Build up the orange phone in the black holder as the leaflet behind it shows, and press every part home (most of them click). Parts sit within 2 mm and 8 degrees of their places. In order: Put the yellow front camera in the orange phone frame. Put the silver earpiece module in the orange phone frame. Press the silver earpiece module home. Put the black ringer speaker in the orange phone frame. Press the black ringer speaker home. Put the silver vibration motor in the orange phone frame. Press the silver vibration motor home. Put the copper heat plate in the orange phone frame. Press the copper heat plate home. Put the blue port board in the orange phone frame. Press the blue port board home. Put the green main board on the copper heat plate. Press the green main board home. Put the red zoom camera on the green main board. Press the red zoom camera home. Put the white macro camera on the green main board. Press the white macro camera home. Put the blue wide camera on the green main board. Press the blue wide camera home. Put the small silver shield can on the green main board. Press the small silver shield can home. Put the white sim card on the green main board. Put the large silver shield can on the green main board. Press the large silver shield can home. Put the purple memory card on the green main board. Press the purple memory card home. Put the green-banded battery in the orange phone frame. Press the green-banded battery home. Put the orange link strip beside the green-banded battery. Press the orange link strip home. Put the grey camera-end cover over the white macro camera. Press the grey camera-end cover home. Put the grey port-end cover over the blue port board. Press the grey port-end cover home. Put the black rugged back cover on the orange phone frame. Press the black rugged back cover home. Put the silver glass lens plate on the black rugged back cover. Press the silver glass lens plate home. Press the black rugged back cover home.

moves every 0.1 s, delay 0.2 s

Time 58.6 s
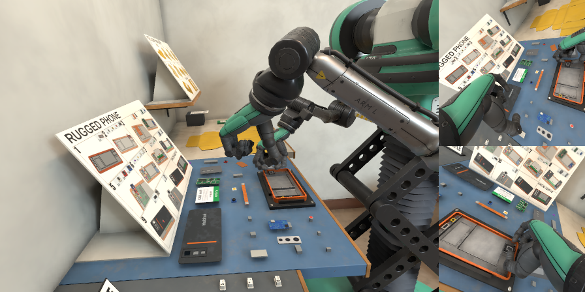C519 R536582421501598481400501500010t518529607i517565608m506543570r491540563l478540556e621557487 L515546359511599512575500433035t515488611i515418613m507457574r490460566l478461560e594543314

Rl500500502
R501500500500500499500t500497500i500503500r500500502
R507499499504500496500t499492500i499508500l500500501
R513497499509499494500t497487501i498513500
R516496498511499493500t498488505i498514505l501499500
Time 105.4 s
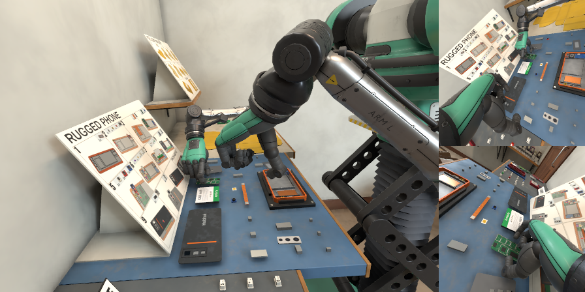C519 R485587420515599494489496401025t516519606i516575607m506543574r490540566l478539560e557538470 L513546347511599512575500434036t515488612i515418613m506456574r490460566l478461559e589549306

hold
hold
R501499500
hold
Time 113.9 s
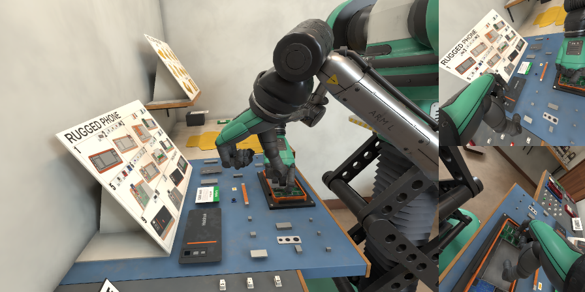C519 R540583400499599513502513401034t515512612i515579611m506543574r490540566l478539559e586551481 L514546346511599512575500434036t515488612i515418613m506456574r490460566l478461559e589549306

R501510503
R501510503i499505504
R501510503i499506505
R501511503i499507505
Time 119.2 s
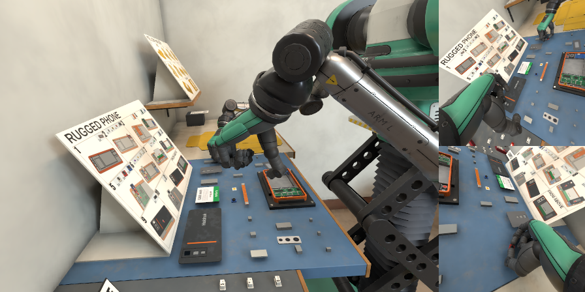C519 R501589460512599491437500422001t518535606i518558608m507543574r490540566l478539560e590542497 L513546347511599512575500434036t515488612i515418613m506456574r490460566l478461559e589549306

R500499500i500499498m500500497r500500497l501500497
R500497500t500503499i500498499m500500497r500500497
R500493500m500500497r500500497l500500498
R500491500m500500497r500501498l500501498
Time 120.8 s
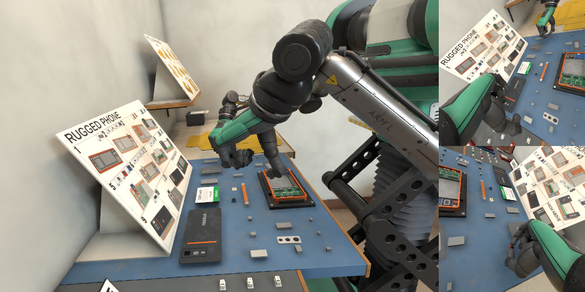C519 R505580452513599492444500417001t518534606i518557608m507544569r490541561l479540555e590542498 L513546347511599512575500434036t515488612i515418613m506456574r490460566l478461559e589549306

R524500451500487500500
R524499450499487500500e497510485
R524499451500486500500e496511483
R524499450500486500500
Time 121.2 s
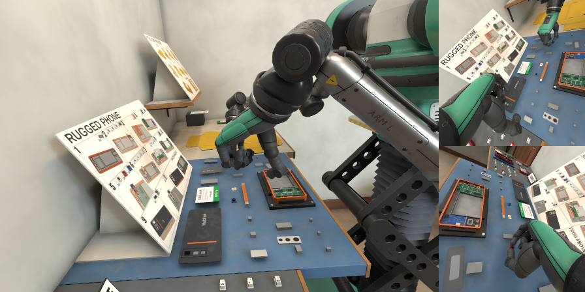C519 R515580433514599495460501408001t518534606i518557608m507544569r490541561l479540555e590545494 L513546347511599512575500434036t515488612i515418613m506456574r490460566l478461559e589549306

R525499450500487500500
R525499450499487500500
R524500451499487500500
R523499452500487500500
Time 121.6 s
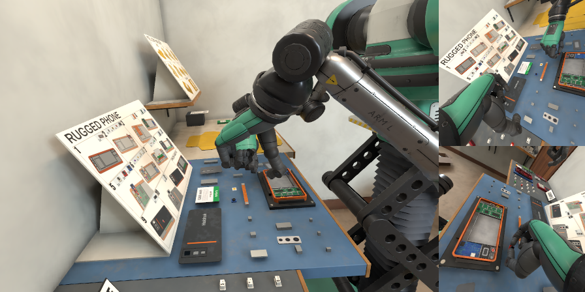C519 R526580413515599497478501402001t518534606i518557608m507544569r490541561l479540555e587549486 L513546347511599512575500434036t515488612i515418613m506456574r490460566l478461559e589549306

R521500457500488500500
R518500464500490500500
R515501472500492500500
R511501478499494500500
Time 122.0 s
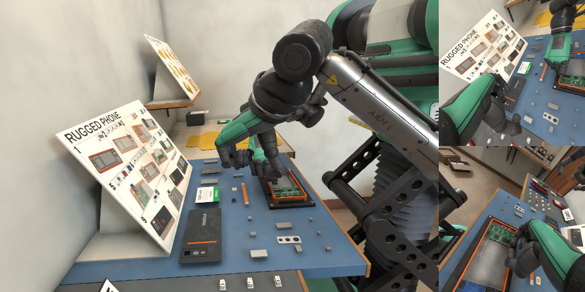C519 R535581396515599500495501400001t518534606i518557608m507544569r490541561l479540555e583551478 L513546346511599512575500434036t515488612i515418613m506456574r490460566l478461559e589549306

R507503485
R504504491
R502503496500500500500
hold
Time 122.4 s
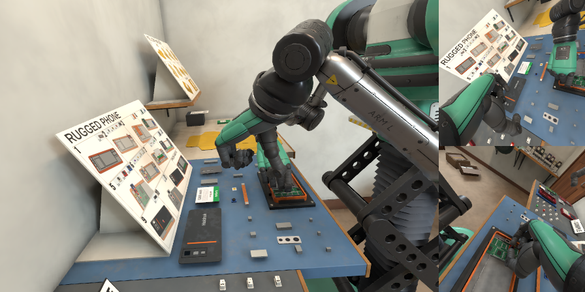C519 R539582389515599500500500400001t518534606i518557608m507544569r490541561l479540555e582553474 L513546346511599512575500434036t515488612i515418613m506456574r490460566l478461559e589549306

R501500500
hold
R500500500
R499503500
R498505499500499501500
R498506499
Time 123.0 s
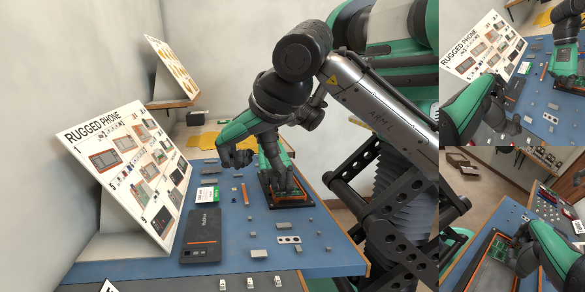C519 R539582389515599501500501400001t518534606i518557608m507544569r490541561l479540555e582553473 L513546347511599512575500434036t515488612i515418613m506456574r490460566l478461559e589549306

R499505500
hold
R500501500
hold
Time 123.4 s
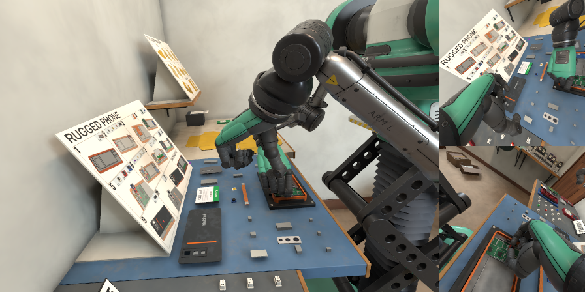C519 R538585389514599501501501400001t518534606i518557608m507544569r490541561l479540555e582553473 L513546346511599512575500434036t515488612i515418613m506456574r490460566l478461559e589549306

hold
Rt500501499i500499499
Rt500501500i500500501
Rt500499500i500501500
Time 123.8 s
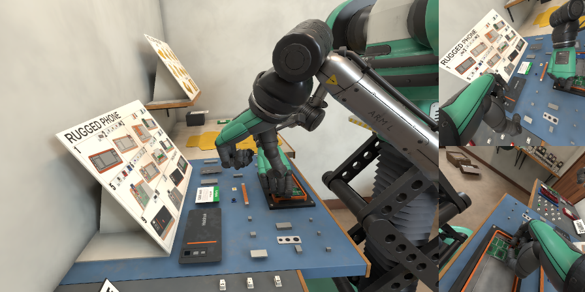C519 R538585389514599501501501400001t518534606i518557608m507544569r490541561l479540555e582553473 L513546347511599512575500434036t515488612i515418613m506456574r490460566l478461559e589549306

Rt500498500i500502500
Rt500497500i500503500
Rt500499500i499504500m500500502r500500502l500500502
Rm500500503
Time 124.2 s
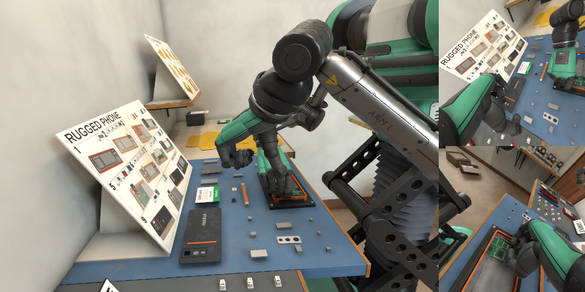C519 R538585389514599501501500400003t518533606i518558608m507544569r490541561l479540555e582553473 L513546347511599512575500434036t515488612i515418613m506456574r490460566l478461559e589549306

Ri499503500r500500502
R500499500
R500497500i500502500
R500495500
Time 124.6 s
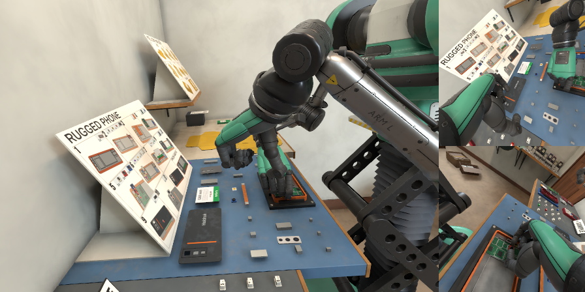C519 R538585389514599501501500400005t518532606i518561608m507543571r490541563l478540557e582553473 L513546347511599512575500434036t515488612i515418613m506456574r490460566l478461559e589549306

R500492500i500499500m500500501r500500501l500499501
R500493500m500500502r500500502l500500501
Rl500500501
Rl501500501
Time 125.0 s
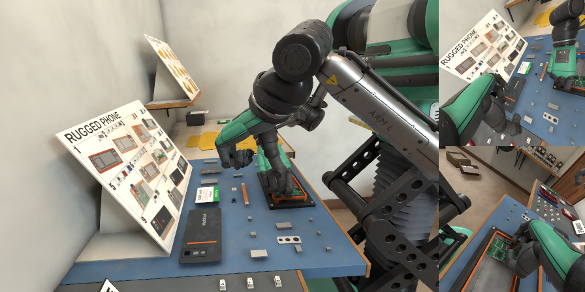C519 R538583389514599501501500400006t518532606i518562608m507543572r490541564l478539558e581552473 L513546347511599512575500434036t515488612i515418613m506456574r490460566l478461559e589549306

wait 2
R500502501500500499500t500505500i501495500m499500501l500500501
R500504501500500498500
Ri501494500m500500501
Ri500494500
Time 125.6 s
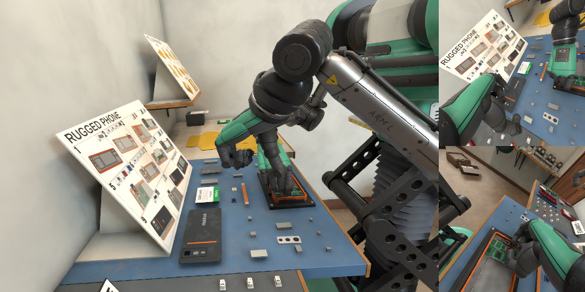C519 R538583389515599501501500400002t518534606i518559608m506543574r490541565l479539559e581552473 L513546347511599512575500434036t515488612i515418613m506456574r490460566l478461559e589549306

Rt500501500i500495499
R501500501t500501500i500496499
Rt500502500
R500503500t500504500
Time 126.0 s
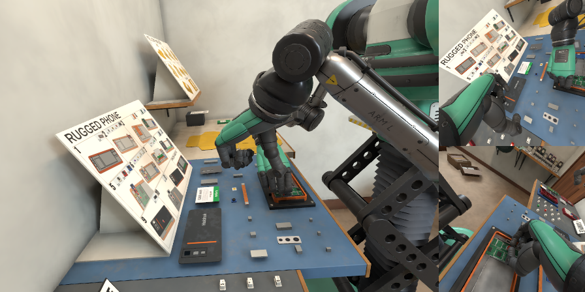C519 R538583389516599501501500400000t518537606i519553608m507543574r490541565l479539560e581552473 L513546347511599512575500434036t515488612i515418613m506456574r490460566l478461559e589549306

R500506500t500505500i500499500
R500507500t500500499
R500508500t500501499i500497499m500500498r500500499l500500499
R500509500m500500497r500500497l500500497
